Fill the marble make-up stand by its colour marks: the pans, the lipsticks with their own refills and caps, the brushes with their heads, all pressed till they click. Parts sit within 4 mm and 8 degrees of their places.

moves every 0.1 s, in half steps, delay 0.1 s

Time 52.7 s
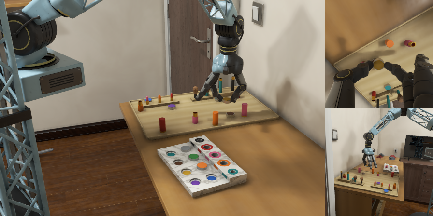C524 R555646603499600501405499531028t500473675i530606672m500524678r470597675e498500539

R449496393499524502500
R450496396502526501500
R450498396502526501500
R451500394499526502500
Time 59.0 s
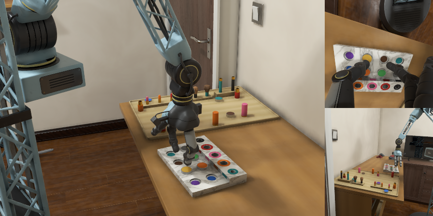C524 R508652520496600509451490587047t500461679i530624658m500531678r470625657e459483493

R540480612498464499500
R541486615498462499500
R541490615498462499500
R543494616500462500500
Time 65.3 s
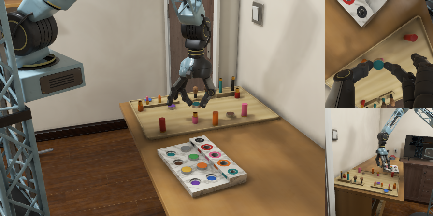C524 R524644589499600501409499542028t500472676i530595676m500523678r470595676e484483533

R450504399499540502500
R450506399499540502500e457472466
R450508399500540500500e460476466
R450512399500540500500
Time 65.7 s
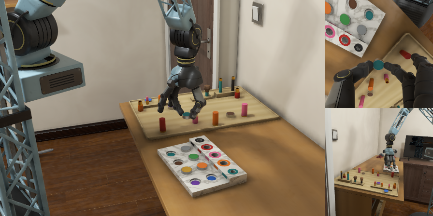C524 R514645568499600501425499566028t500472676i530595676m500523678r470595676e475476527

R449518400499540502500
R451524402499540502500
R456530412499536502500
R463534427500530500500
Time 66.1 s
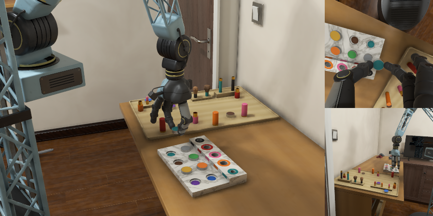C524 R504649548500600502447498585028t500472676i530595676m500523678r470595676e468473521

R476536450500520500500
R487532472499512502500
R495522489497504501500
R499510497
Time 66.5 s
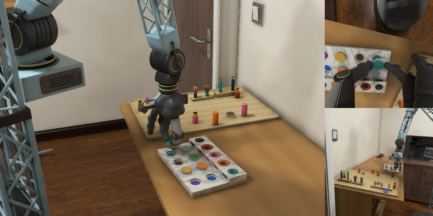C524 R500656539499600502459498591028t500472676i530595676m500523678r470595676e470476520

hold
hold
R500500500
hold
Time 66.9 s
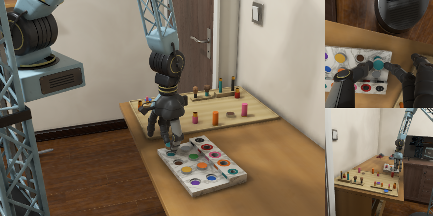C524 R500656539500600501459499591028t500472676i530595676m500523678r470595676e472476522

hold
hold
hold
R501514498497500501500
R501524496
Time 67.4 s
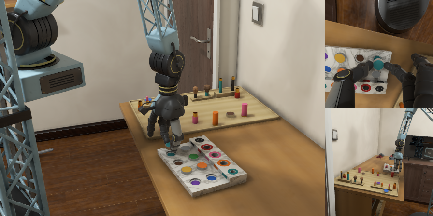C524 R500656539500600501459499591028t500472676i530595676m500523678r470595676e472476522

R501526498497500501500
R501516498t500507498m500490497
R500508500t500502499m500496499
R500504500t500499500m500501500
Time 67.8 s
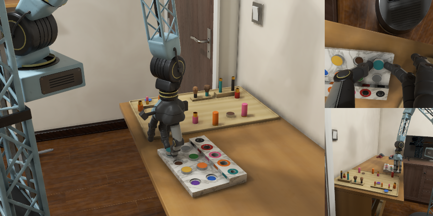C524 R500661538499600500459500591028t500472676i530595676m500524678r470595676e477479527

R500502500
Rt500499500m500501500
Rt500499500
Rt500497500m500503500
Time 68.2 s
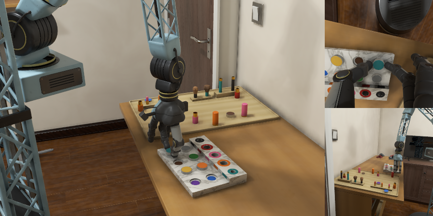C524 R500661538499600500459500591031t500471676i530595676m500525678r470595676e478479528

Rt500495500m500505500
Rt500495500
Rt500495500
hold
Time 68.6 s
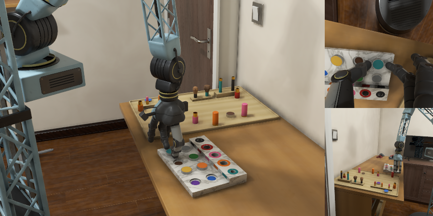C524 R500661538499600500459500591039t500467676i530595676m500529678r470595676e478479528

Rt500499500
R499490502t500501500m500501500
R497480508502500501500t500502500
R492476519508500503500t500502500i500511494m500501500r500511494
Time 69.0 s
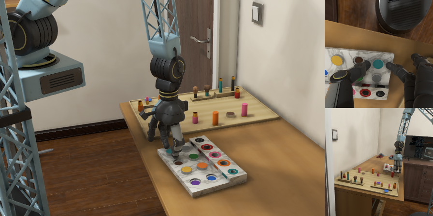C524 R500660539499600500459500591042t500465676i530595676m500530678r470595676e478479528

R485480529514500505500i500517491r500517491
R484492530514500505500i500517490r500517490
R488504525512500503500i500516489r500515490
R493516517i500513490r500513490
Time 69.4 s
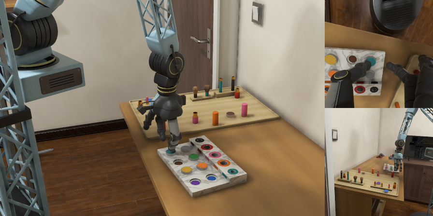C524 R497657544497600507459492591041t500466676i530612667m500531678r470612667e472478517

R497524505i500510492r500510492
R499528502r500506495
R498534503
R497534505t500498502i500501499
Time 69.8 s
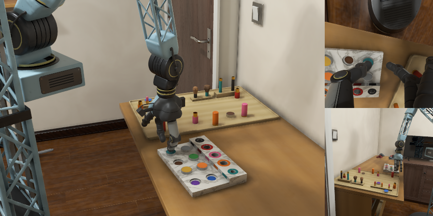C524 R497659545497600507459492591039t500469674i530623658m500531678r470623658e474480517

R496532507
Rt500495504
Rt500495505
Rt500494505
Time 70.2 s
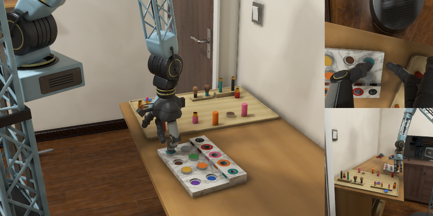C524 R497660544498600505459494591037t500470673i530624658m500531678r470624657e476479522

R496522507t500493505
R496510507t500492505
R497486505t500492505
R496462509509502504500t500492504m500501500
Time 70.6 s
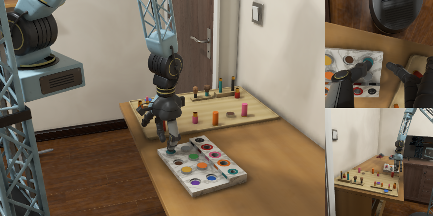C524 R497659545497600506459493591040t500467676i530624658m500531678r470624657e475479522

R493442536506514502500t500497501
R487438566503526499500t500503498i500501499e462454528
R486454589500534500500t500504497m500501500e485458562
R486470589500536500500e498466578
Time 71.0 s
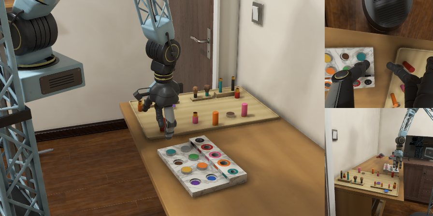C524 R495648554498600508470491595045t500463678i530624657m500531678r470624657e466472519

R486482585502534501500e506474591
R486486585500532500500e506478588
R486490582500532500500e505486578
R483492585499534502500e505490575
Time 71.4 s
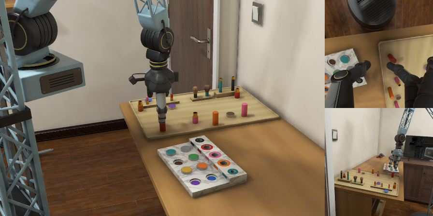C524 R492644572500600508494492600043t500466676i530625657m500532678r470624657e466466537

R483494593499536502500e505494575
R484494598499536502500e505496578
R484496595500536500500e506498574
R484500595500538500500e508502570
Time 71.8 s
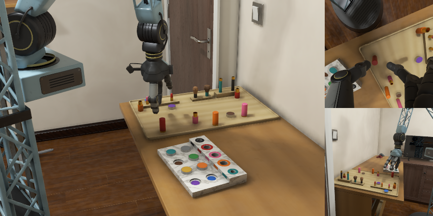C524 R489643590501600506520493598043t500466676i530625657m500532678r470624657e467464554

R483502597499538502500e510508564
R484504595499538502500e506508569
R484504588499536502500e502508576
R485506586500534500500e497508583
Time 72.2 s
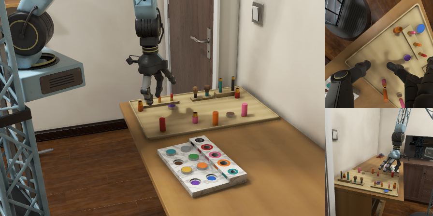C524 R485643609502600505545495589043t500466676i530625657m500532678r470624657e468465568

R486510592500536500500e495510586
R484512595499538502500e493516589
R483516600499540502500e492518591
R482518601499540502500e492522591
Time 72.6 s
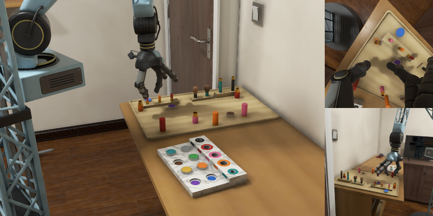C524 R482645628502600503567496574043t500466676i530625657m500532678r470624657e467467586

R482526601501540503500
R484532598501538503500
R486540585500534500500
R489542570500526500500
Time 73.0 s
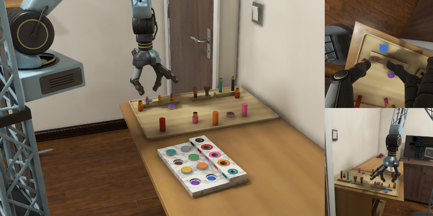C524 R479651648501600501585498553043t500466676i530625657m500532678r470624657e467473604

R491540545500516500500
R498532521500508500500
R499520504
R499508502
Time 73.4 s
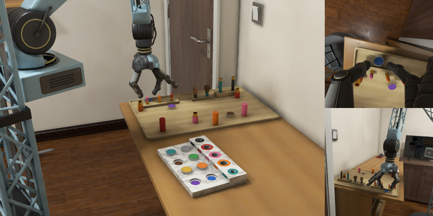C524 R478658656501600500590499543043t500466676i530625657m500532678r470624657e466480617

R500502500503500499500
hold
hold
hold
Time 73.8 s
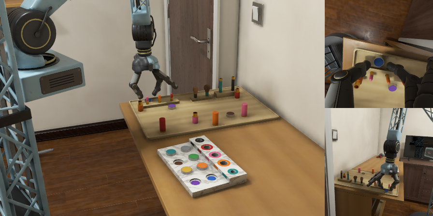C524 R478659656501600502590498543043t500466676i530625657m500532678r470624657e466481618

hold
R501504498498500499500
R502512497
R501520498
R501526498t500502500m500499500
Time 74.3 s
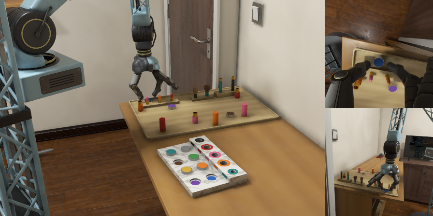C524 R478661656502600501590498543043t500466676i530625657m500532678r470624657e466482619

R500524500t500505500m500495500
R500516500t500505500
R500506500t500505500m500495500
R501504498t500505500m500495500
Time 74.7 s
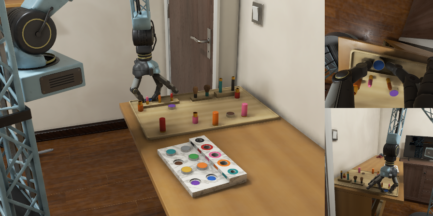C524 R478664656502600501590498543035t500469676i530625657m500528678r470624657e466485623

Rt500505500m500496500
Rt500502500m500499500
Rt500505498i500497503m500494498r500498502
Rt500509497i500493506m500488496r500493506
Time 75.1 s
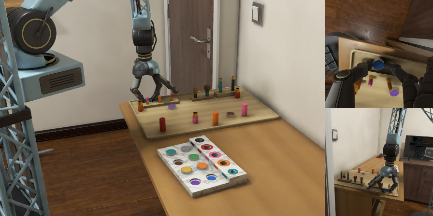C524 R478664656501600501590499543031t500471676i530625657m500525678r470624657e467485622

R500502500t500510497i500493506m500486495
R500494500i500492506r500492506
R500482500t500510497i500492506r500492506
R500458500i500492506r500492506
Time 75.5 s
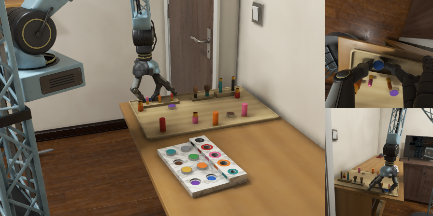C524 R478664656502600501590498543028t500472675i530616664m500524677r470616664e467485622

R502438497500502500500i500492505m500487496r500492505
R508430477500506500500i500492505r500492505e496450427
R516434451500510500500i500492505r500492505e498450417
R528452420499516502500i500492505r500492505e502458419
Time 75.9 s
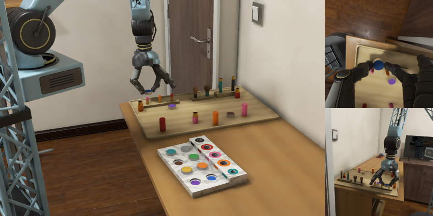C524 R479652653502600501591498540028t500472675i530606671m500524677r470606671e465477613

R534472400499520502500e505468424
R537488388499524502500
R538492386500524500500
R538492386500524500500
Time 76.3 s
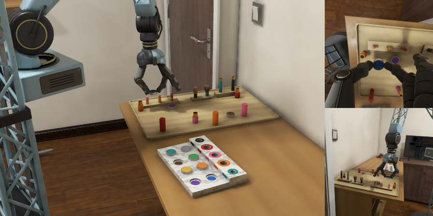C524 R486646633502600500596498527028t500472675i530600675m500524677r470599675e465470598

R537494385500524500500
R538496386500524500500
R538498386500524500500
R537498388498524499500e514498422
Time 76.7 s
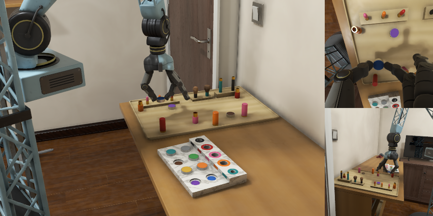C524 R493645610502600501599498510028t500472675i530600675m500524677r470599675e467467583

R537500385497524501500e512498421
R537500385499524502500
R538502386500524500500
R538502386498524499500
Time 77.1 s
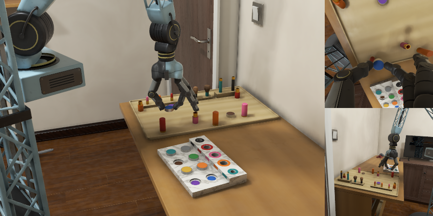C524 R501645587501600500600499493028t500472675i530600675m500524677r470599675e470466566

R537502388498524499500
R537502388500524500500
R538504386500524500500
R537506385498524499500
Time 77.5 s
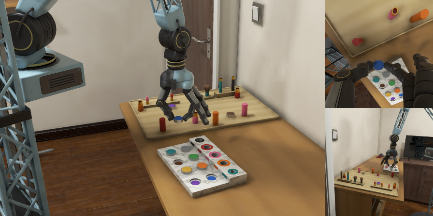C524 R509646564501600500597499476028t500472675i530600675m500524677r470599675e471468550

R537506388498524499500e501516423
R536508386498524499500
R537508385498524499500
R537510388500524500500
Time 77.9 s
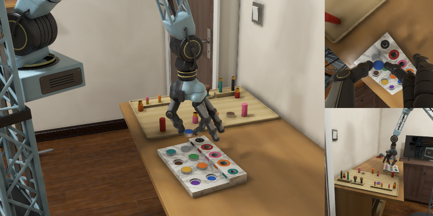C524 R517647540501600499591498460028t500472675i530600675m500524677r470599675e471471534

R536512389500524500500
R536514386498524499500
R535518391498522499500e502532436
R533520404498520499500
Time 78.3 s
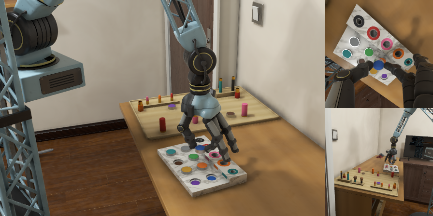C524 R524650518501600499583499445028t500472675i530600675m500524677r470599675e472477520

R525524416498518499500
R520524441498512499500
R512522465498508499500
R505514482
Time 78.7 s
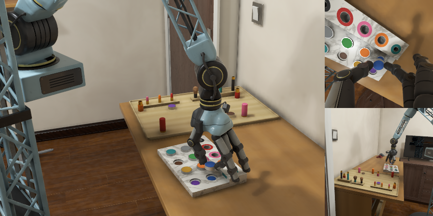C524 R529655503501600499577499436028t500472675i530600675m500524677r470599675e473484509

R502508494
hold
hold
R500500500
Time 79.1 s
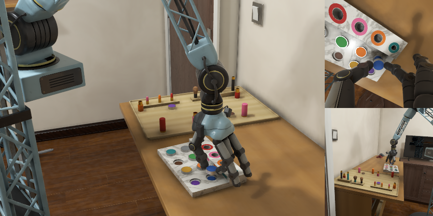C524 R530656501501600498576498435028t500472675i530600675m500524677r470599675e475486508

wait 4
R499512504501500498500
R499524504
R499526504
R502516501t500507498m500490497
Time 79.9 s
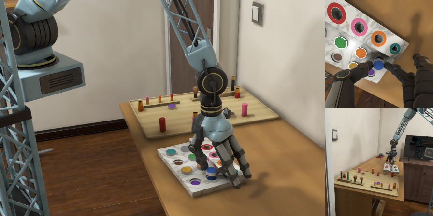C524 R530659502502600499576498435028t500472675i530600675m500524677r470599675e476487508

R500508500t500502499m500496499
R498506499t500499500m500501500
hold
Rt500499500
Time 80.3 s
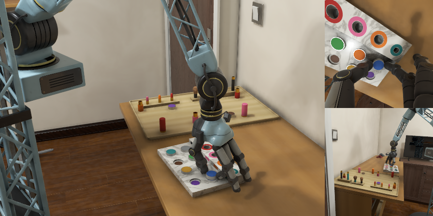C524 R530661502502600499576498435030t500472675i530600675m500525678r470599675e477489508

Rt500498500m500500499
Rt500496500m500502499
Rt500495501m500503500
Rt500494500m500503500
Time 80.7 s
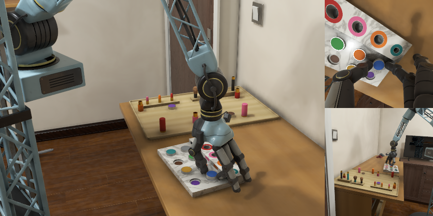C524 R530661502502600499576498435032t500471675i530600675m500527677r470599675e477489508

Rt500494501
Rm500501500
R500498500t500496501
R503490499m500499500
R505480496499500497500
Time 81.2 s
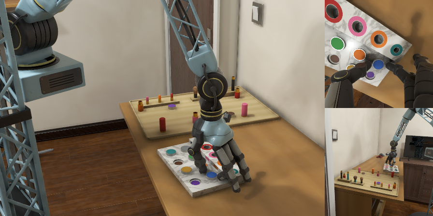C524 R530661502502600499576498435040t500466675i530600675m500529677r470599675e477489508

R516476487496500495500t500501500i500511493m500501500r500511493
R525480478493500493500t500502500i500518488m500502501r500515491
R528492476493500493500i500519487r500515490
R522502481494500494500i500514489r500513490
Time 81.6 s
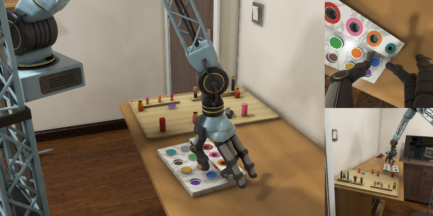C524 R533657499505600497576494435041t500465676i530609669m500530677r470608670e476486510

R511516488498500496500i500508493r500506495
R505524496i500505496
R500528500
R500534500i500501499r500505496
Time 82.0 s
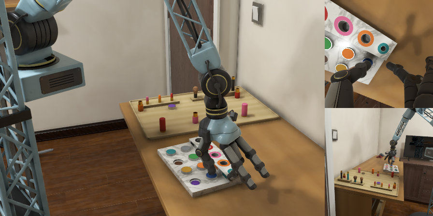C524 R536659497507600495576491435041t500467675i530623658m500531678r470616665e478488510

R501534498r500505496
Rt500498503r500505496
Rr500505496
R502532497t500497504r500504496
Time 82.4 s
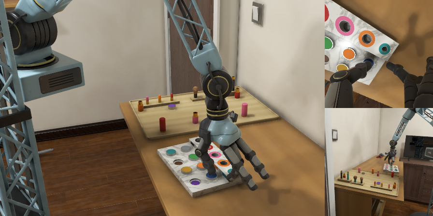C524 R536659497505600496576493435039t500469673i530624657m500531678r470621661e478489508

R502530497t500496504
R502522497
R502510497t500495504
R501486498t500495504e493482517
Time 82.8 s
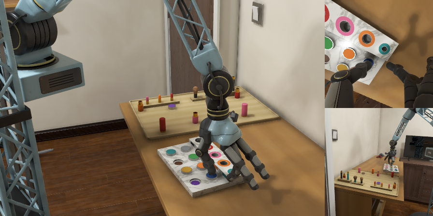C524 R536659497505600497576494435039t500468675i530624657m500531678r470624657e477489508

R499460504t500495503m500501500e479464520
R491444538498496496500t500498501e475450536
R483446575498492499500t500501498e480446554
R477466605500488500500t500502498
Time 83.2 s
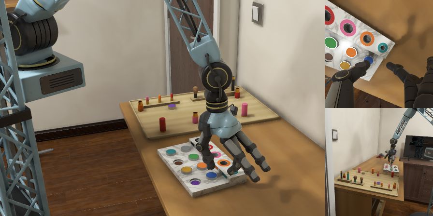C524 R535652499507600495576491436045t500464678i530624657m500531678r470625657e474483511

R476478614500486500500
R472486616502486501500t500501499
R473490619501488503500
R474494620502488504500
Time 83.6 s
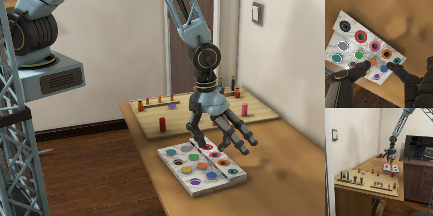C524 R530647521508600496582491443043t500466676i530624657m500532678r470625657e473475525

R475496619502486504500
R474498617502486501500e504488563
R474498617502486501500e504490565
R473502619502486504500
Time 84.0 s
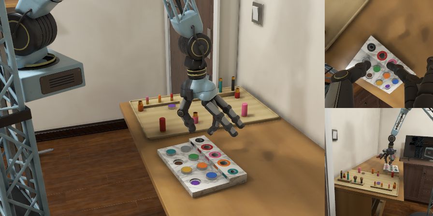C524 R525646545507600497587493451042t500466676i530624657m500532678r470625657e474471541

R473502619502486504500
R474504617502488501500
R473504619502488501500
R473506619501486503500
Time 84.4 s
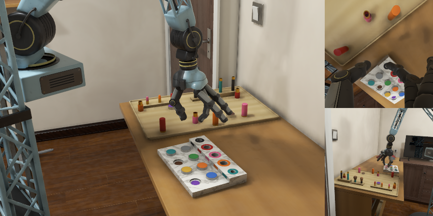C524 R519646569506600498591494459042t500466676i530624657m500532678r470625657e474470557

R475506619501486503500
R475508619502486501500e503508567
R473510619503486502500e504512563
R472514616503486502500e503514567
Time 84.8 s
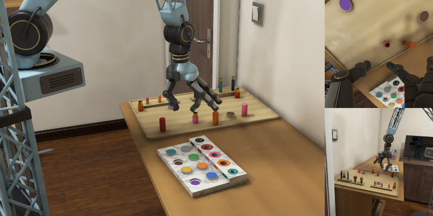C524 R514647593505600499595495468042t500466676i530624657m500532678r470625657e474471573

R472516616501488503500e501518573
R474518617501488503500
R476522614502488501500
R478528601502488501500
